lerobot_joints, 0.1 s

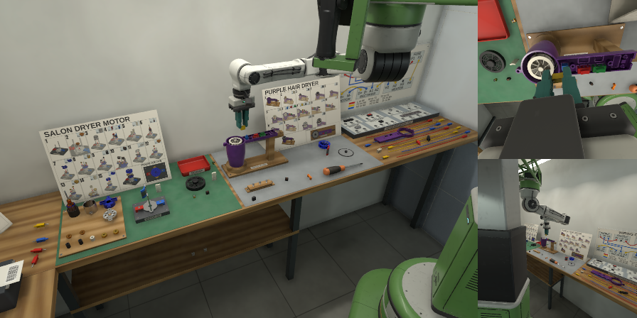R joints 59 73 -95 115 72 -93 90, 814 -66 214, 1 0 -100, -56 -83 -1, 19. Torso joints 523. Base. Camera 263 938 793, 41 -73 -55, -88 -48 -3
{"j1.pos": 59.0, "j2.pos": 72.9, "j3.pos": -94.7, "j4.pos": 115.1, "j5.pos": 71.9, "j6.pos": -92.6, "j7.pos": 90.2, "grip.pos": 20, "t1.pos": 523.4, "forward.pos": 0.0, "left.pos": 0.0, "turn_left.pos": 0.0}

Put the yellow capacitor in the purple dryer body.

{"j1.pos": 65.5, "j2.pos": 72.0, "j3.pos": -96.5, "j4.pos": 118.1, "j5.pos": 71.1, "j6.pos": -92.7, "j7.pos": 90.6, "grip.pos": 0, "t1.pos": 524.5, "forward.pos": 0.0, "left.pos": 0.0, "turn_left.pos": 0.0}
